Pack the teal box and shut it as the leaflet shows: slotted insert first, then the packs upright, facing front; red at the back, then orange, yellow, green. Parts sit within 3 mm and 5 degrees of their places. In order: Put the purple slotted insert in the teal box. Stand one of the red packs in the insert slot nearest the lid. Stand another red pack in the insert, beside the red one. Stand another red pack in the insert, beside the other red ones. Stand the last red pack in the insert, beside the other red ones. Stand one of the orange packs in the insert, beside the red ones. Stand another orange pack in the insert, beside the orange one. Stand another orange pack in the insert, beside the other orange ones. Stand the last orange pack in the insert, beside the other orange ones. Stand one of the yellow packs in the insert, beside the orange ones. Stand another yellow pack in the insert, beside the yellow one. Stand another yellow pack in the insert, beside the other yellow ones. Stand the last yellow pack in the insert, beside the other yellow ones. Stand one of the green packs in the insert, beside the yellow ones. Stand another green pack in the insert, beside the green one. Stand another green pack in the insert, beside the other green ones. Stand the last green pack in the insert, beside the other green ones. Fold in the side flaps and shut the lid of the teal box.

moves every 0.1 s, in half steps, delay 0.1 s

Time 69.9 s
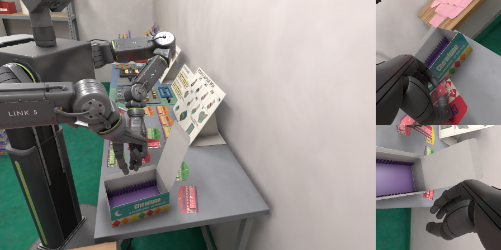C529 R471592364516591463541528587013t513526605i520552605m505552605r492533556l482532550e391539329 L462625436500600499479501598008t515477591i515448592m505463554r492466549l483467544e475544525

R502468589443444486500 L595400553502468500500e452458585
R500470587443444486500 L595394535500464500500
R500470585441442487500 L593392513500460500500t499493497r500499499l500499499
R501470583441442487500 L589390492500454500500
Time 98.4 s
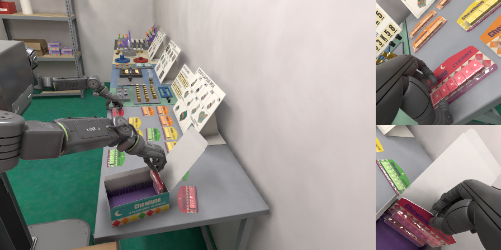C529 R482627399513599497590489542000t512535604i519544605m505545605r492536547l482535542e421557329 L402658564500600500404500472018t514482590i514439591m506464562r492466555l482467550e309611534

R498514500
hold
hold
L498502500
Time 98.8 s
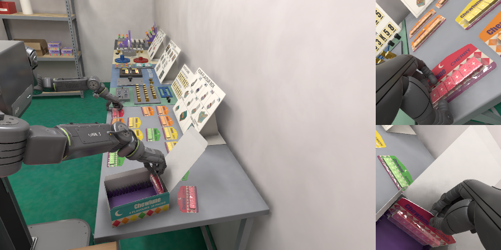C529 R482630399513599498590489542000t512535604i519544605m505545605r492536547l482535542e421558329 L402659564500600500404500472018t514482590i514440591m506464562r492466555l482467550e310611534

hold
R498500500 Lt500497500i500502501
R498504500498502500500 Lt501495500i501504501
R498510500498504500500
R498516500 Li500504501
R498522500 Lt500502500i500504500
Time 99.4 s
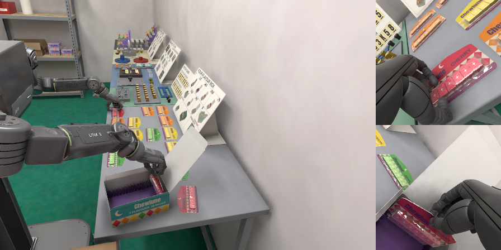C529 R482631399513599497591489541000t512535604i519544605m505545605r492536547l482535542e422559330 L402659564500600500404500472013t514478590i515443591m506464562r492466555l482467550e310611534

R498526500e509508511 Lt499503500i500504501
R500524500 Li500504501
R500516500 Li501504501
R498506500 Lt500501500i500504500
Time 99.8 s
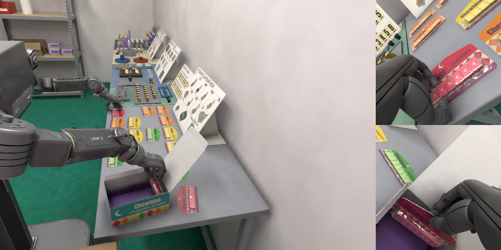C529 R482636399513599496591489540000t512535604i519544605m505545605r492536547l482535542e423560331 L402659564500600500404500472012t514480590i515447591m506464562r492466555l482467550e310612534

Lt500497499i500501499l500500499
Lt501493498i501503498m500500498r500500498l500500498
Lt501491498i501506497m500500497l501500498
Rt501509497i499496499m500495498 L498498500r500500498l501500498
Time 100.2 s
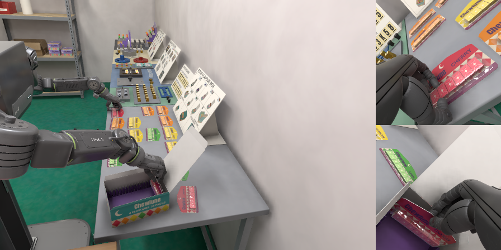C529 R482637399513599497591489540000t512535604i519544605m505545605r492536547l482535542e423561331 L402659564500600500404500472009t514478590i515449591m506464562r492466555l482467549e310612534

R500502500t500503499i500499499m500498499 L498482500t500493498i501509497m500500497r500500498l501500498
Rt500499500i500501500m500501500 L500458498t501493497r500500498
R498502498t500499500i500501500m500502500 L506422487502496496500i502510495m500500497r500500498l500500498
R496500498t500498500i500502500m500502500 L514398469505492493500
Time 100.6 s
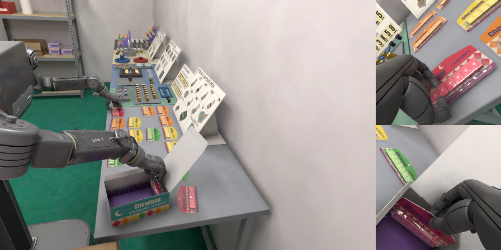C529 R482637399513599496591489540000t512533604i519545605m505546605r492536547l482535542e423561331 L402655564500600500404500472008t514477591i515449592m506464558r492466552l483467547e309610535

R496492498t500498500i500503500m500502500 L525398442508482483500i502509495m500500497r500500498l500500498
R498482500t500494500i500507500m500506500r500499501l500500501 L535412419513470473500
R494468503t500494500m500506500l501498502 L541432404520462464500t500494497m500500498r500500498l500499498
R485456512t501495500r500500504l500499503 L544444398525460459500
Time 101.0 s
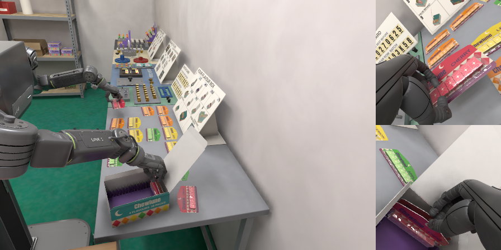C529 R482636399513599496591489540005t512531604i519549605m505549605r492536547l481535543e423561331 L406639556508600505408510463008t515477591i515449592m506464555r492466550l482467545e309613533

R469436539t501497500i500502501r500499504l500499505 L546454397527460457500
R454422567500500502500r500499506e515460524 L548460395531462455500m500499499r500499499l500499499
R443416592502498504500e527454543 L548464393535466456500
R438418606t500501500r500500504l501499503e534450556 L548466393539472456500
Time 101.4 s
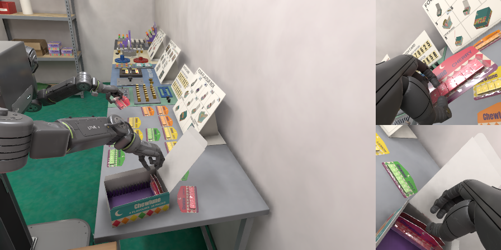C529 R477626405513599497591489540015t513526604i519553605m505553605r492534552l482533547e423556332 L415631539529592526426539446008t514476591i515449592m506463553r492466548l482466543e315629515

R433422615504498504500t500505499i500497499m500498499r500500501l501499501e538454571 L549466389541480456500e537538387
R432424617504498504500t500501500i501499500m500499500r500500501l501500501e539454581 L549468387543488455500r499499499e531520437
R432428621505498507500t500504499i500497499m500498499e536454591 L547470385543498455500e526510469
R432430623t500498501i500501501m501500501e533454600 L545474384543508455500e527506491
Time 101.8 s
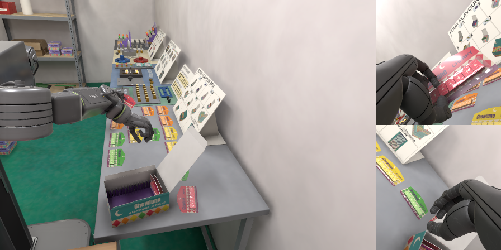C529 R466611424511599499591491541011t513528604i520552605m505552605r492534555l482533550e430548343 L425624520545572553448569450008t514476591i515449592m506463553r492465548l482465543e323637494

R431432625504498504500i500501500e526452608 L543476384541518454500e530504505
R432434623504496504500e511434616 L541476386539526454500e534504518
R434438619506496505500e497424618 L539474386535532454500
R439444612e483422615 L535474387531536455500
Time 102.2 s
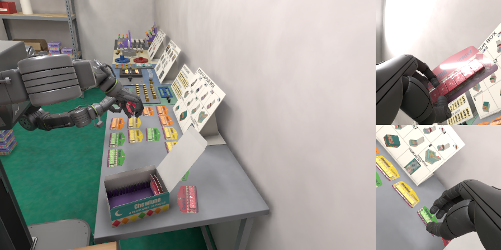C529 R453598450508600501590493542013t513527605i520552605m506552606r492534555l483533550e434534368 L435617498568537564471593477008t514476591i515449592m506463553r491465547l482465543e330638494

R450454589e482444591 L531474387527536459500
R463468562502500502500e487468563 L525474390522534462500
R480482532 L517478405518528470500
R493492511 L508484428512520479500
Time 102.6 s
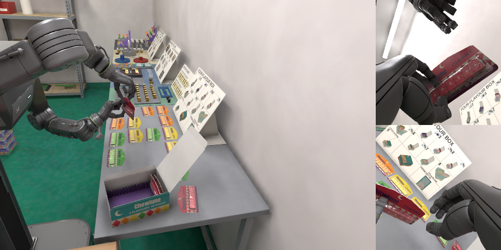C529 R444590465506600502590493542013t513526605i520552605m506552606r492534555l483533550e431526382 L440612478585508552493600496008t514476591i516449592m506463553r491465547l482465543e339638496

L503490458
L498494480502506496500
hold
hold
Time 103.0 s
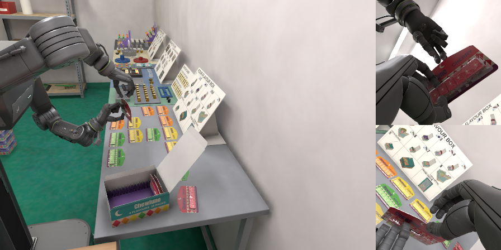C529 R444590466506600503590494542013t513526605i520552605m506552606r492534555l483533550e431526382 L441610471588501547499600500008t514476591i516449592m506463553r491465547l482465543e341638496

hold
hold
hold
R498510498502492498500 L498500500
R498522498502484498500
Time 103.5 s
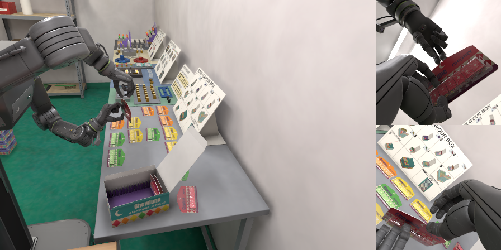C529 R444590466506600503590493543013t513526605i520552605m506552606r492534555l483533550e431527382 L441610471589501546499600500008t514476591i515449592m506463553r491465547l482465543e341638496

R498528498502486500500
R498530498502490500500
R498522498
R498516500t500504500i500498500m500496500
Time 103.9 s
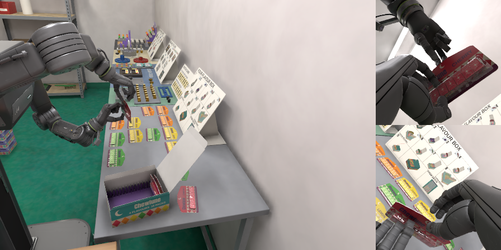C529 R444595466506600505587493549013t513526605i520552605m506552606r492534555l483533550e433530380 L441610471589501546499600500008t514476591i515449592m506463553r491465547l482465543e341638496

R496510500t500506500i500496500m500494500
R498508500t500506500i500495500m500494500
Rt500506500i500495500m499494500
Rt500505500i500495500m499495500
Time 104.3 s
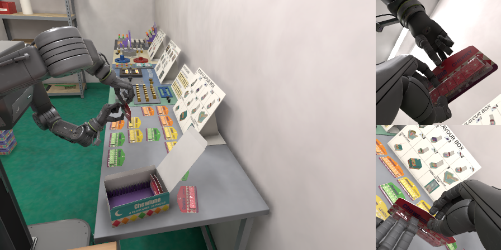C529 R444597466506600505586492550004t513531605i520549605m506547606r492534555l483533550e434531380 L441610471589501546499600500008t514476591i515448592m506463553r491465547l482465543e341638496

Ri500495500m500496499
Rt500504498i500499499 Lt500496498i501507497r500499500
R496498496t501510496i499498498m500495497r500500499l500500499 L498498496t500498499i500502499r500499500
R499498494t502516494i498495498m499493496r500500497l500500498 L499498494t500501500i500499500r500501500
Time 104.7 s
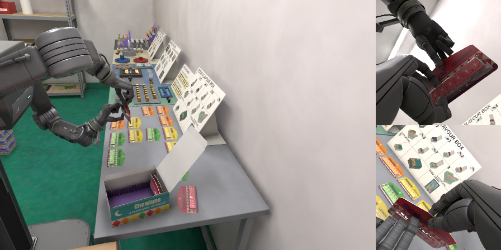C529 R444597466506600505586492550000t513534605i520545605m506544606r492534555l483533550e434531380 L441610471589501546499600500009t514476591i516448592m506463553r491464547l482465543e341638496

R499498494t502516494i498494498m499492496 L493498491t500502500i500499500r500501500
Rm499492496l500500498 L483500488t500503500i500498500
Ri499493497r500500498l500500498 L462502484t500503500i500498500
R498500498r500500498 L448502480t499505500i499493500m500500501r500500501l500500501
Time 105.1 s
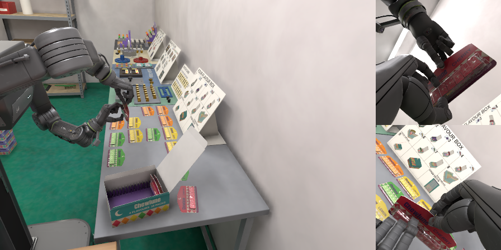C529 R444597465506600505586492550000t513535605i519545605m506544606r492534553l482533547e434531380 L440610469589501546499600500012t514479591i515446592m506463553r491465547l482465543e340638496

R504502484r500500498l501501498 L458500483i499493499m500501505r500502502
R512506467 L476500495t500501499i499495499m500502506r500501505l500502504
R525514438t501515494r500500498l500500498e499506439 L487504523497504508500m500501506l501503504
R538520412500502500500e494510415 L492508549494508519500t500499500m500500505r500500503l501501504
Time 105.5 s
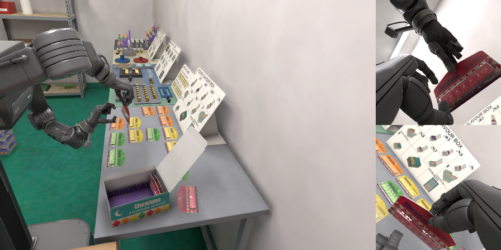C529 R445598463506600505586492550000t513535605i520545605m506544606r492534551l483534545e434532377 L433610467589501546499600500019t513483591i514439592m506464557r491467550l481466545e336638496

R544522392500504500500r499500498l500500498e488518394 L510502568488514537500r500500502l501500503
R548524381500504498500e481528387 L534492572482518548500r500500502
R550528377498506498500e473530380 L553484568478522556500
R554530375498506498500m498491495r500501499l500501500e464534387 L561478561478524556500r500500502l500500501e534492538
